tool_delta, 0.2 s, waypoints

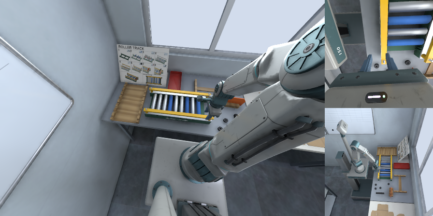R 270 576 308, 0 100 1, 8 -1 100, 39. Base. Camera 731, 0 85 52, 100 0 0

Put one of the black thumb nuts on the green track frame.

R435488500501499498500 B500500500
